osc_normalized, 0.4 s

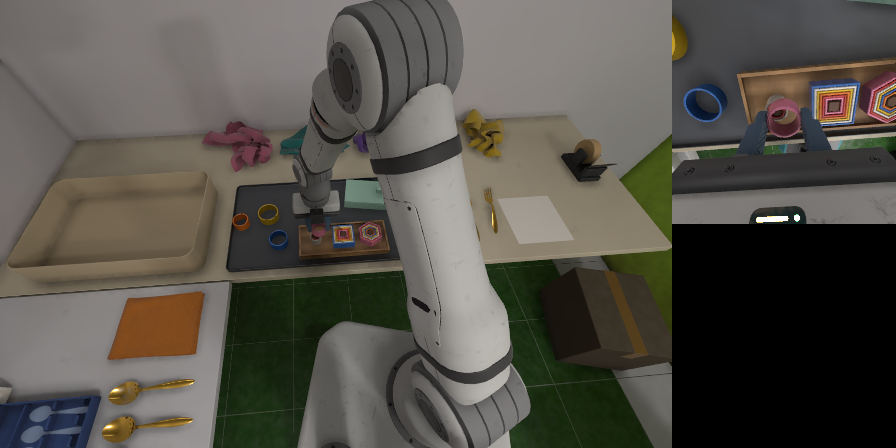R 423 288 884, 0 -1 -100, 26 -97 1, 38. Camera -7 163 1559, 55 10 -83, 18 -98 0

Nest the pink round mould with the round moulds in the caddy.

[-0.035, 0.043, -0.015, 0.000, 0.000, 0.000, 0.51]
